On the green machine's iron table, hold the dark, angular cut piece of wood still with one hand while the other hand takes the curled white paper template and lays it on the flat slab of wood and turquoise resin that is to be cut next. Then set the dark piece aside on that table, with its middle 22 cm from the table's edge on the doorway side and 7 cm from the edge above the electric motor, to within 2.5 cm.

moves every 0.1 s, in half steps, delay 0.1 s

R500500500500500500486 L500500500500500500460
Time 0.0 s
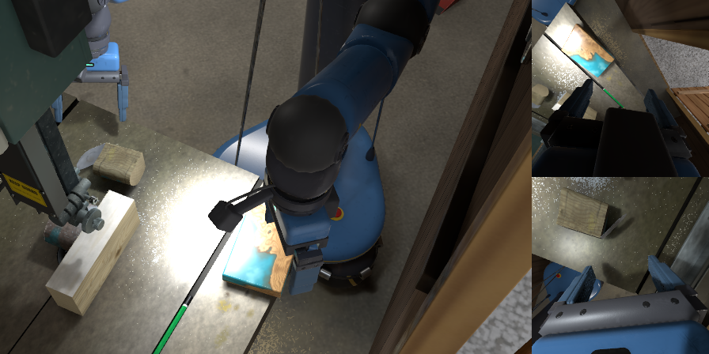C557 R431715419489596473403484483094e472683503 L512680338497600496528497404094e546649408

R501498497502496499500 L499502504498504501460
R504496494502488499500 L495504510494512502460
R508494487503476497500 L490510520491526505460
R509492478506464494500 L485516531486540507460
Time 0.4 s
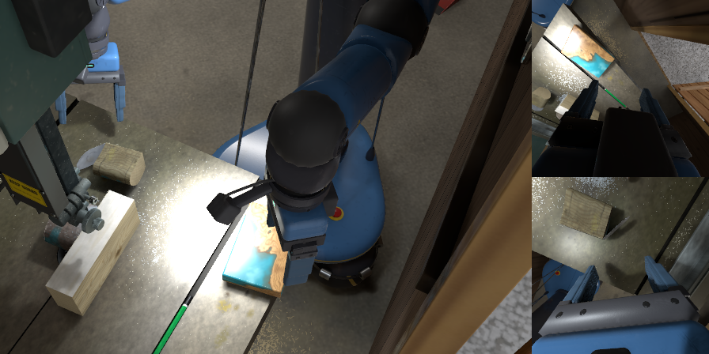C557 R432714418493596473405486474080e471683501 L510681340495600492518493402061e547653411

R511488471508456493500 L482522540481550507469
R514486467507450491500 L481526547477556506500
R516486467507446489500 L479528554475558507500
R516486469505446490500 L478526559473558503500
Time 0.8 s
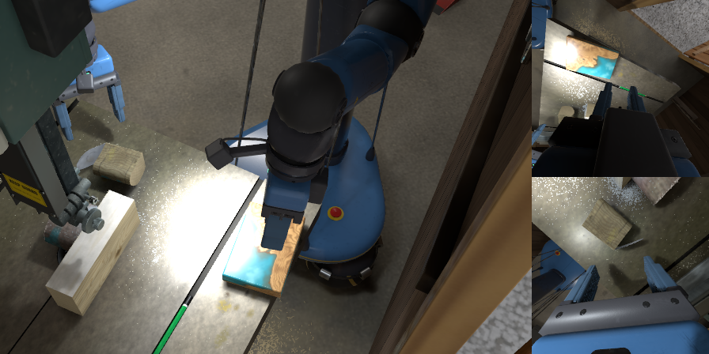C557 R434712411509597479420494440080e465679490 L506687351484597480478476405030e551666424

R516486467500446489500 L477526561472560499500
R516486467498446488500 L479528565470560498500
R515486469497448486500 L476528570469560496500
R513486472497452486500 L477528574468560494500
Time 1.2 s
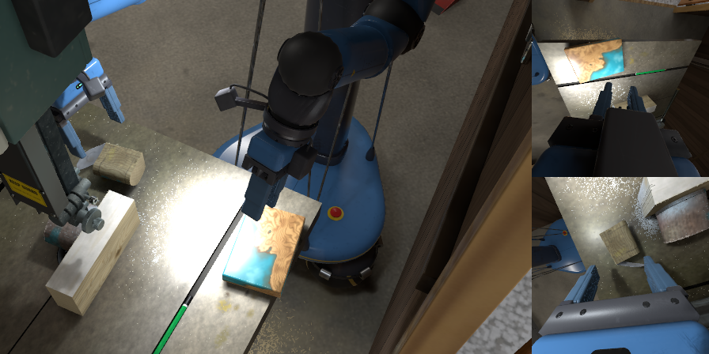C557 R438709403525596486451500413080e460673480 L501693365473591467439458433030e557677442

R509488478497464491500 L476528576465558491500
R505492485496476495500 L476530581462558490500
R504494492497486497500 L476530583461558486500
L478528586460556484500
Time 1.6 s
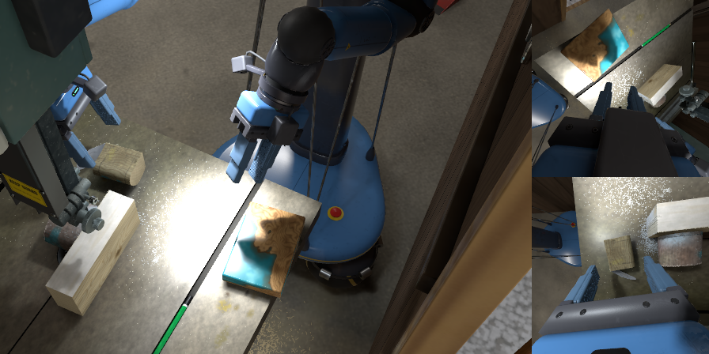C557 R439707400532594490470500405080e457669475 L496698380464584458417451474030e564683456

L477528589460554482500
L477530589458554479500
L476532587456554478500
L476532587455554476500
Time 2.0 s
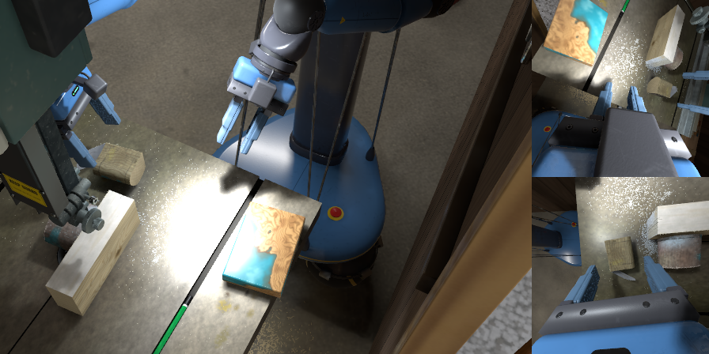C557 R439707400533594490471500404080e457669475 L491705400457575449410465525030e577686472

L477528585457550475500
L481526577462546475500
L485520559469536479500
L489512540478524487500
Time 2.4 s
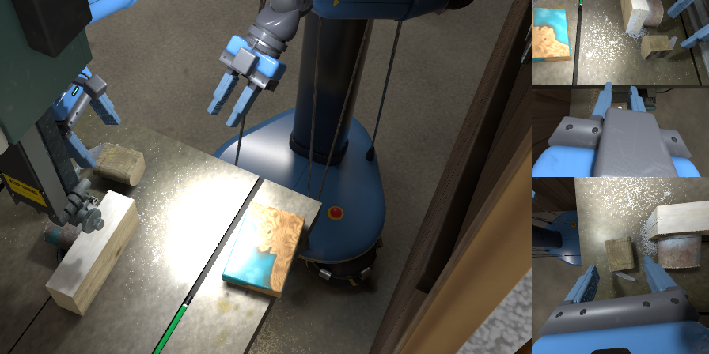C557 R439707400532594490470500404080e457669475 L486711419450566443424499565030e590685477

L493506522487512494500
L498504507497504497500
hold
L500500500500500500500
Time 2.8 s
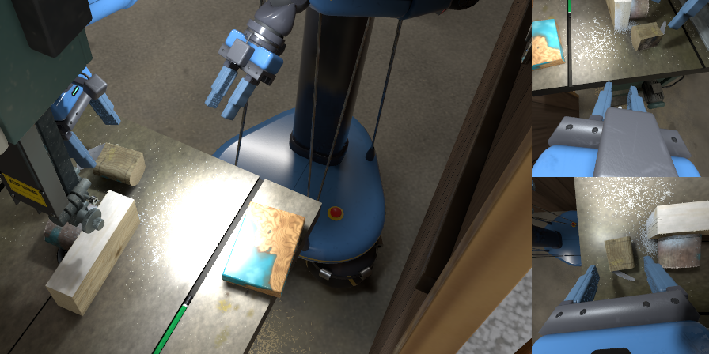C557 R439707400532594490470500404080e457669475 L485712421449564442428505569030e591685477

hold
hold
R503504501
R506514500
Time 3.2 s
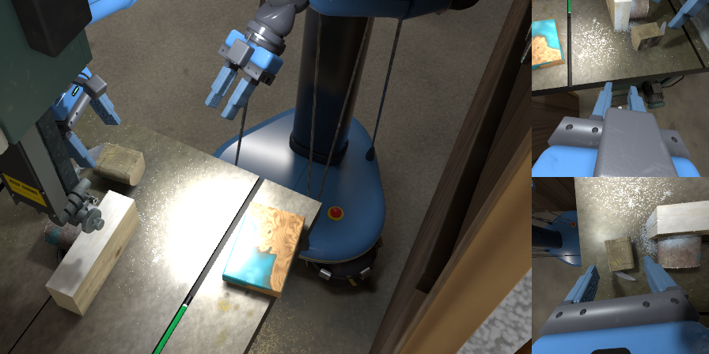C557 R439707400532594490470500404080e457669475 L485712421449564442428505569030e591685477

R509526497
R513536495
R516542497
R514542497
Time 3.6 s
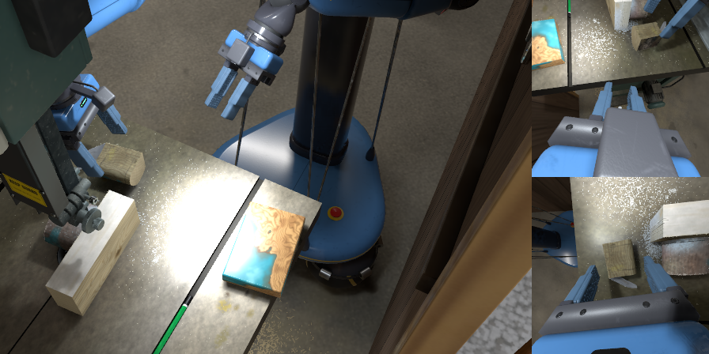C557 R442714399533594490471500404080e458670475 L485712421449564442428505569030e591685477

R514538497
R511532496
R509524497
R506516498
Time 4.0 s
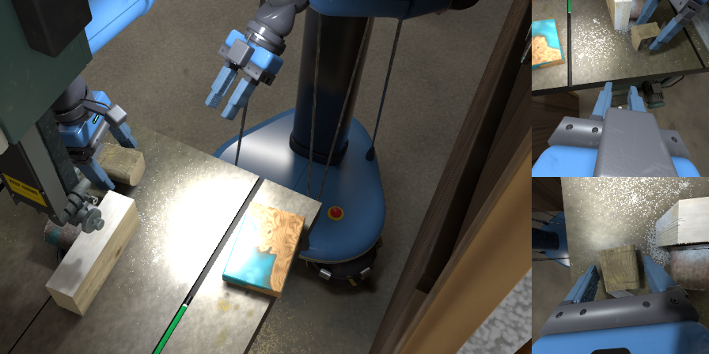C557 R445722398532594490470500404080e460671476 L485712421449564442428505569030e591685477

R504508499
hold
R501500502
R499500503500500500460
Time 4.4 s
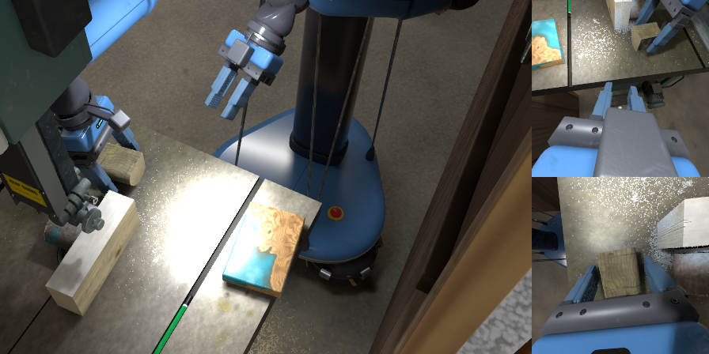C557 R445723398532594490470500404080e461671476 L485712421449564442428505569030e591685477

R500500500500500500460
R500500500500500500460
hold
R500498500500500500473
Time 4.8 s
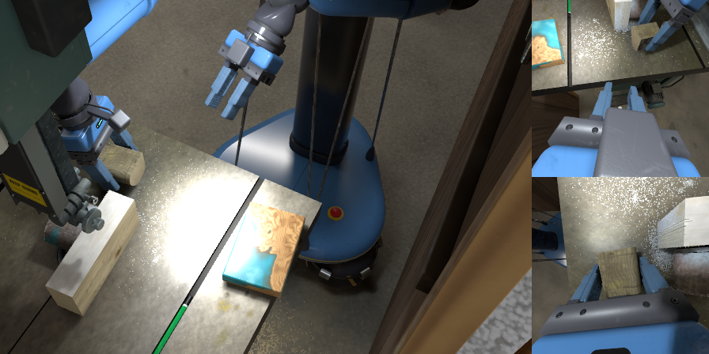C557 R445723398532594490470500404059e461671476 L485712421449564442428505569030e591685477

hold
hold
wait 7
R503494501500504500500
R504490501500510500500
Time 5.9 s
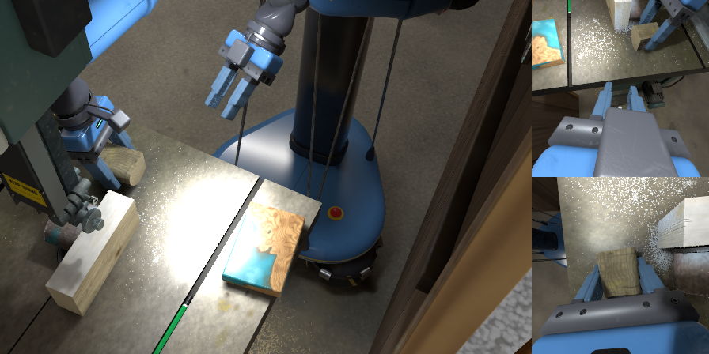C557 R445723398532594490470500405058e461671476 L485712421449564442428505569030e591685477

R507488502501518502500
R510486503501524504500
R513484502501530504500
R515488501501532504500
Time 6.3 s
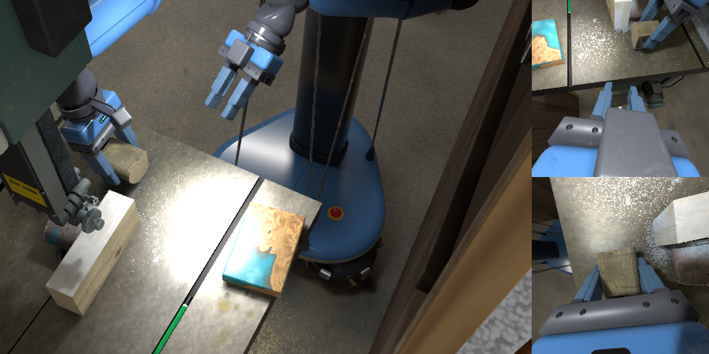C557 R447721398529595485456500410058e463673479 L485712421449564442428505569030e591685477

R513494502499532503500
R513498502499532503500
R513500502499532503500
R513500502498532501500
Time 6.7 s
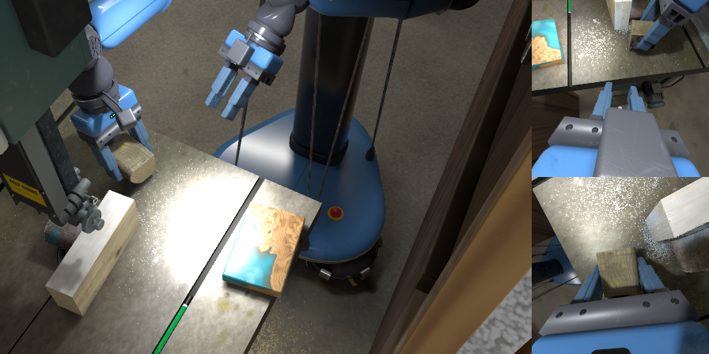C557 R450720398522595479435498424058e466676483 L485712421449564442428505569030e591685477

R513498502498532501500
R513498500498532501500
R513498502496532501500
R513498502496532499500
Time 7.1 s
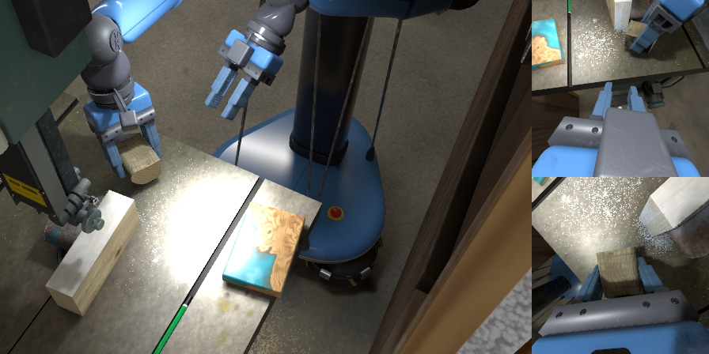C557 R453720399515595473418497443058e470679488 L485712421449564442428505569030e591685477

R514502504496534499500
R513506502496532499500
R511510502495530498500
R511512500495526498500
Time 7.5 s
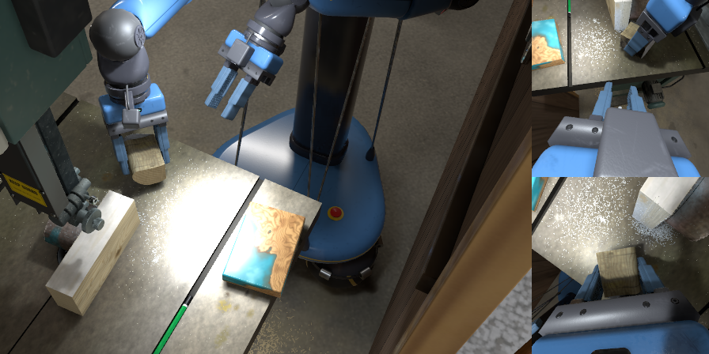C557 R456721399507594466405496468058e474681494 L485712421449564442428505569030e591685477

R507510502496518499500
R504506501497512499500
R503504501
hold
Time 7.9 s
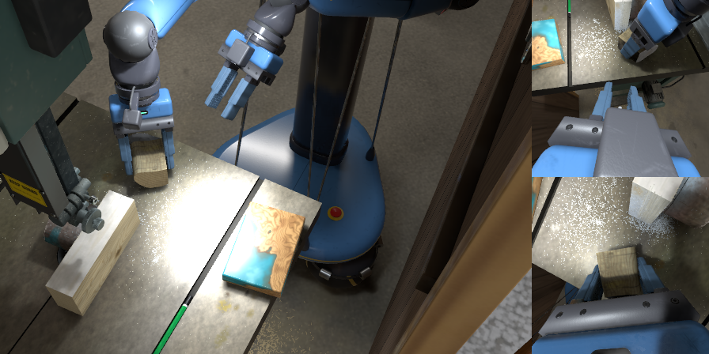C557 R457723399505593463403496478058e475682497 L485712421449564442428505569030e591685477

hold
hold
hold
hold
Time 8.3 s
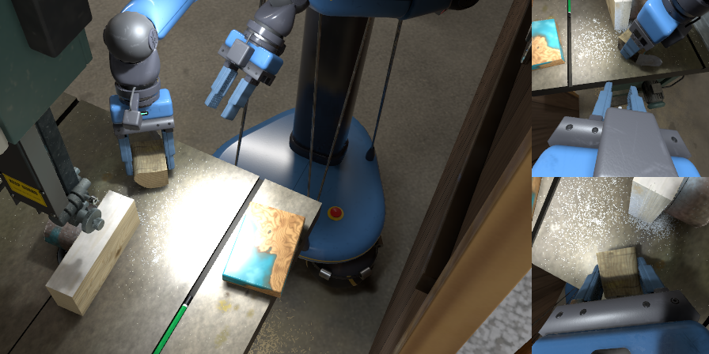C557 R457723399505593463403496478058e475682497 L485712421449564442428505569030e591685477

hold
hold
hold
hold
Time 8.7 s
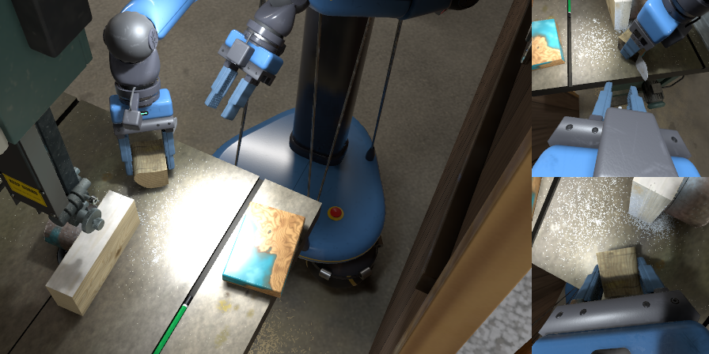C557 R457723399505593463403496477058e475682497 L485712421449564442428505569030e591685477

hold
hold
hold
hold
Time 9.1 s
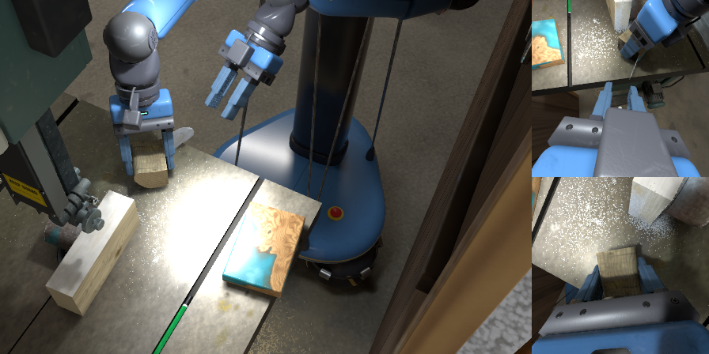C557 R457723399505593463403496477058e475682497 L485712421449564442428505569030e591685477

hold
L492502501503498501514
L480506499503496503500
L467514497504496505500
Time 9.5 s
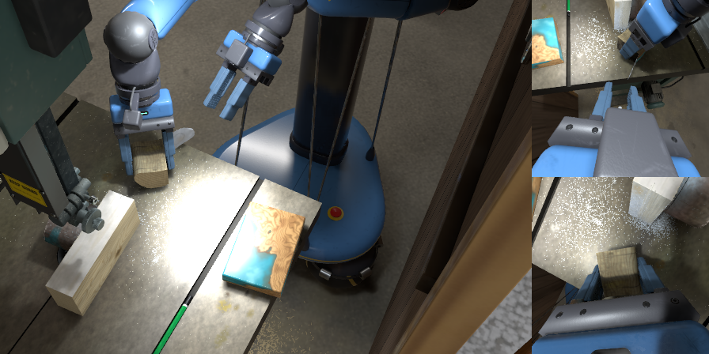C557 R457723399505593463403496477058e475682497 L483713421450564442427503568030e589685476

L457520494505494507500
L457524488504494505500
L464524483503496503500
L474524480
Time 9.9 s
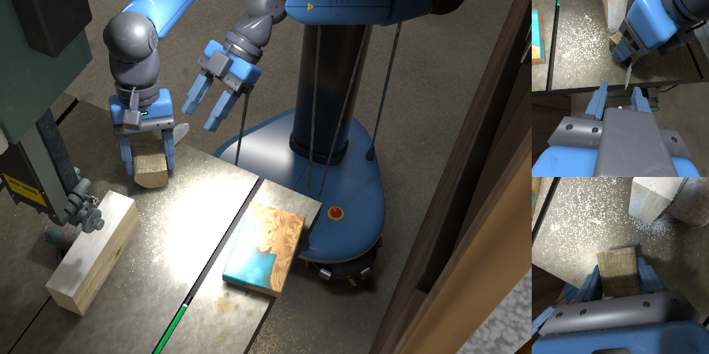C557 R457723399505593463403496477058e475682497 L475717419450564442424499565044e583686474

L481522481
L488516485
L493508492
L497504497
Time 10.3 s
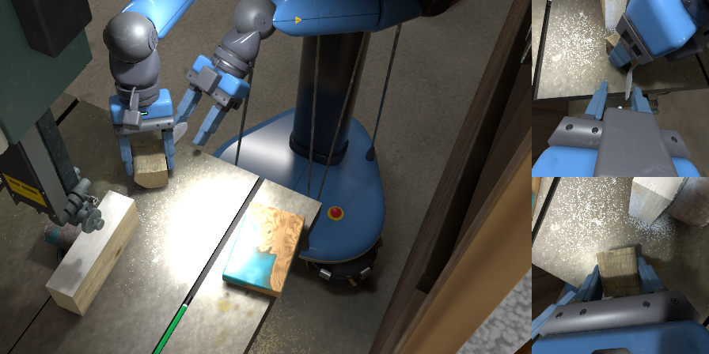C557 R457723399505593463403496477058e475682497 L471722415450564442424498565044e577686473

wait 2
L501498502500500500460
L501498502500500500460
L500500500500500500460
hold
